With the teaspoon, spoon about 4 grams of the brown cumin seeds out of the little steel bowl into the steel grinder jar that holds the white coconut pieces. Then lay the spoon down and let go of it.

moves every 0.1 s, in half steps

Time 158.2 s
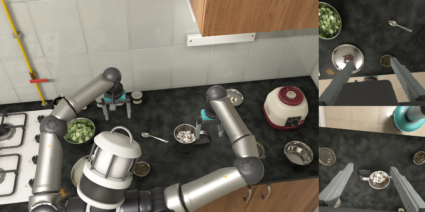C550 R547773440501600501401501487080e567726376 L456775464500600500599500514080e411728415

hold
R502500499500502500500
R504504501501506502500
R511510502501516504500
R520516504503528508500
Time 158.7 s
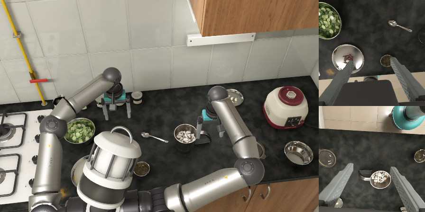C550 R548774440499600501400499493080e567727375 L456775464500600500599500514080e411728415

R525522504504538511500
R528532507503548514500
R527542510501556516500
R522552514500560519500
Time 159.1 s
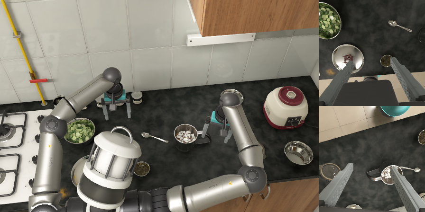C550 R554780441489599506405488528080e571738373 L456775464500600500599500514080e411728415

R514560521497564522500e513574506
R501568527491566524500e508578516
R485574535487568524500e500584525
R466576543485566524500e490584539
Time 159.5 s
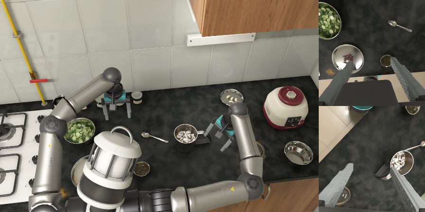C550 R555795447475596509434476571080e573755376 L456775464500600500599500514080e411727415

R446572553483562523500e481574549
R427566559479558520500e470568561
R413554562478552516500e461558571
R402544564477548512500e452546576
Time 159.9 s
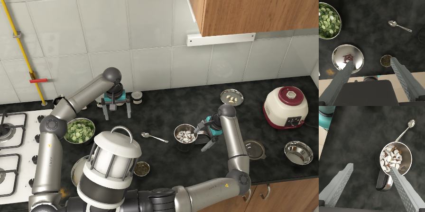C550 R541810459464593508475482595080e566771389 L456775464500600500599500514080e411727415

R396530566479544507500e447532578
R393516563482540502500e443520575
R397506557484536497500e442506571
R403496551490532495500e443496567
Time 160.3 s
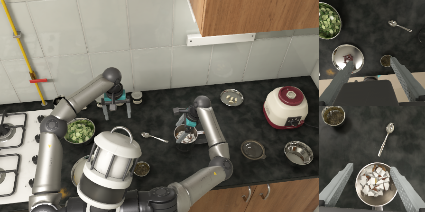C550 R518815473463593505506497600080e554775406 L456776464500600500599500514080e411728415

R409488544494528494500e447490554
R421484536495524493500e451486547
R435484531497520492500e454486539
R449484524500516494500e466484529
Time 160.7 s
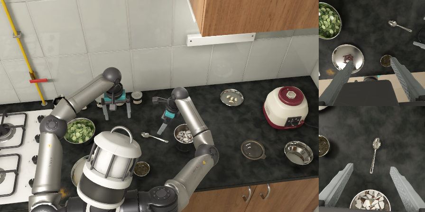C550 R500812482469595507524501597080e542773417 L456775464500600500599500514080e411728415

R462486518501512496500
R478490510501508496500
R491496503
hold
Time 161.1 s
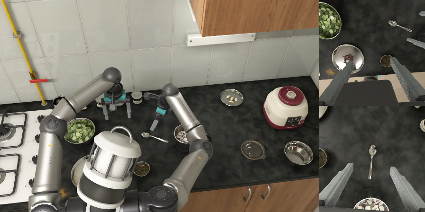C550 R494810484473596509531500595080e538771421 L456775464500600500599500514080e411728415

hold
R500508500500500500460 L501506497502502499500
R500518500500500500460 L502512495506506498500
R500534500500500500460 L505520490509512497500
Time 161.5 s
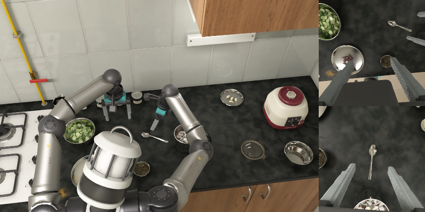C550 R494812484473596509531500595066e538772420 L456777463501600502599499512080e409728415

R502546499499500498460 L509530482513516495500
R504558499 L511540477516520492500
R502566499499502498500 L512546475518522492500
R502566499 L514548474520524491500
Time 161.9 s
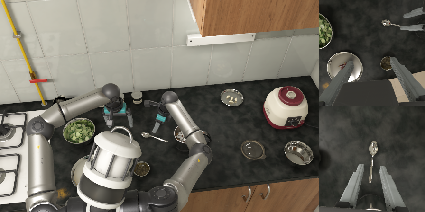C550 R495824484474596508531500595030e538777419 L458785459507599514600494497080e398730414

R502560499499502498500 L514548472522526490500
R502550499 L514548472520526491500
R500542500 L515548471520526491500e466514493
R500532500 L515548471521526493500
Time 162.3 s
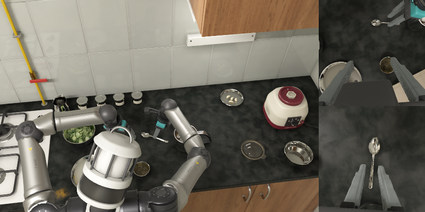C550 R495836484475596508532500595026e537781418 L462796453517594528596489476080e388734413

R500522500 L515546471521524493500
R500514500 L515548471520524491500
R500508500 L515548471520526491500
L515546469522526490500
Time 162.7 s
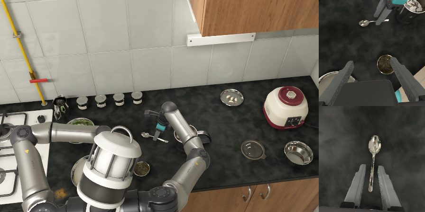C550 R495839484475596508532500595026e536783417 L465806447529588538589490456080e383740412

L517546469522526490500
L515546469520526491500
L515546471521524493500
L517544471523524492500
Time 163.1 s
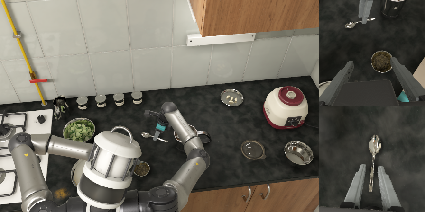C550 R495839484475596508532500595026e536783417 L468817440543578545578493438080e378751411

L517542471520524491500
L512538475518522492500
L511532477517518494500
L507522483511512496500e493530492
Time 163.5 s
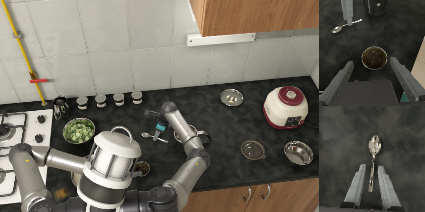C550 R495839484475596508532500595026e536783417 L471825434554569548567499426080e375764409

Re503494501 L507512489508508497500e495514498
L503506497
hold
hold
hold
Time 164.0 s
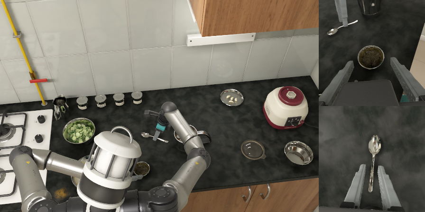C550 R495839484475596508532500595026e537782417 L472827433557567548564500423080e374766408

R500502500 L500500500
R501506502
R501510502
R500512500
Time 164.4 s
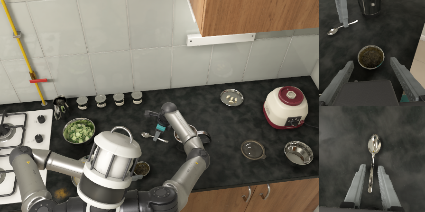C550 R496841484475596508532500595026e536782417 L472827433557567548564500423080e374766408

R500510500
R500510500
R498510501
R498510501
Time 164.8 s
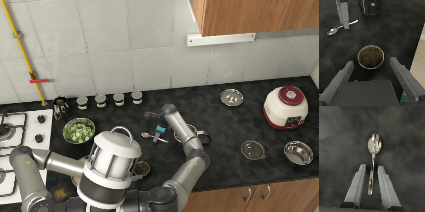C550 R495843484475596508532500595026e536783417 L472827433557567548564500423080e374766408

R500510500
R502510499
R500510500
R500500500
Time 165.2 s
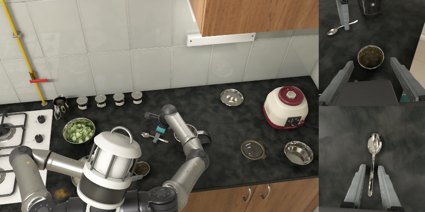C550 R495844484475596508532500595026e535784417 L472827433557567548564500423080e374765408

hold
hold
hold
hold
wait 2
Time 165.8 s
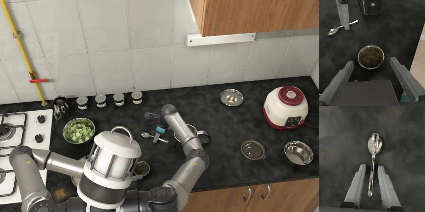C550 R495844484475596508532500595026e535784417 L472827433557567548564500423080e374766408

R500498500500500500474
hold
hold
hold
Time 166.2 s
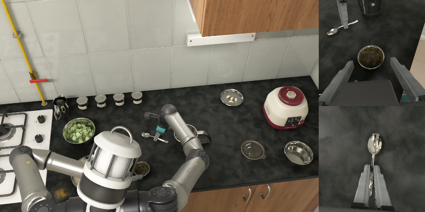C550 R495844484475596508532500595006e536784417 L472827433557567548564500423080e374766408

hold
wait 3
R499496498 L503504503
R499490496 L505510507
R500482494 L508518510
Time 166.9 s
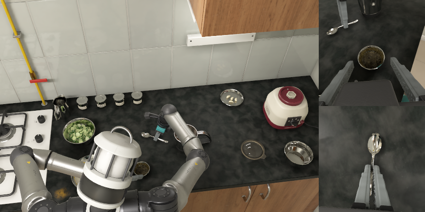C550 R495843484475597508532500595006e536784417 L473828434557567548564500423080e375766409

R500476489 L511524513
R500476477500502500500 L516526516
R502478463500504500500 L517528517
R504484450498506501500 L519526517
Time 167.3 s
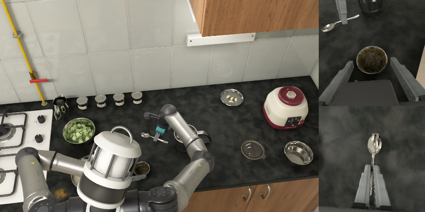C550 R495838479476597509533499594006e541783414 L476834437557567548564500423080e378770410

R509490442498506501500 L518524515
R517498439498506501500 L515520514
R524500441501508502500 L512516511
R530506445501508502500 L509510507
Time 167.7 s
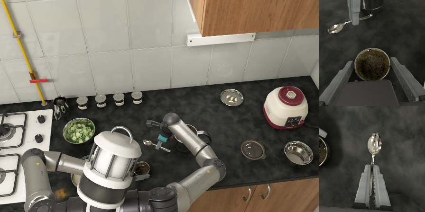C550 R499836466476596511539500592006e552782405 L479838440557567548564500423080e382774411

R532510453498506501500 L506506504
R529514462498504501500
R524516471 L500502500500500500460
R517518481498502501500 L500500500500500500460
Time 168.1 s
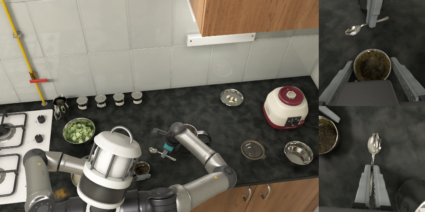C550 R505839457476596511541500591006e559780397 L480839441557567548564500423078e383775411

R510516492 L500500500500500500460
R503512497 L498500501500500500490
R501508497 L500500500500500500490
L500500500500500500490
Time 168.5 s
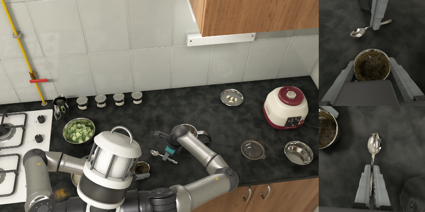C550 R506842456476596511542501591006e560780395 L480839441557567548564500423071e383775411

hold
hold
hold
R500500500502502499500
hold
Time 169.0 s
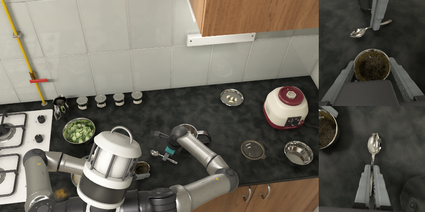C550 R506842456476596511543500590006e560780395 L480839441557567548564500423071e383775411

R500500500500500500500
hold
hold
R500502500
R500506500
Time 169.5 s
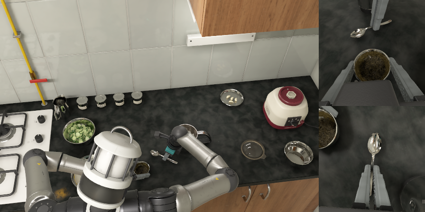C550 R506842456476596511543500590006e560781395 L480839441557567548564500423071e383775411

R500508500
R500508500
R500508500
R500508500
